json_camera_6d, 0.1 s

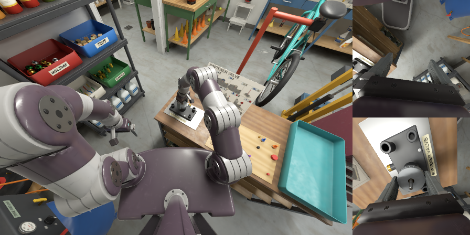R 49 -103 908, 0 48 88, -69 64 -35, 69. L -256 82 612, 0 48 88, -100 3 -1, 94. Base. Camera 857, 0 -48 -88
{"right": {"position": [0.049, -0.103, 0.908], "rotation": [0.728, 0.602, -0.327, -0.685, 0.641, -0.346], "gripper": 0.069}, "left": {"position": [-0.256, 0.082, 0.612], "rotation": [0.030, 0.877, -0.480, -1.000, 0.026, -0.014], "gripper": 0.094}, "base": [0.000, 0.000, 0.000]}

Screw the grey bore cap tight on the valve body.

{"right": {"position": [0.048, -0.103, 0.908], "rotation": [0.297, 0.836, -0.461, -0.955, 0.256, -0.150], "gripper": 0.058}, "left": {"position": [-0.256, 0.082, 0.611], "rotation": [0.030, 0.877, -0.479, -1.000, 0.026, -0.014], "gripper": 0.094}, "base": [0.000, 0.000, 0.000]}
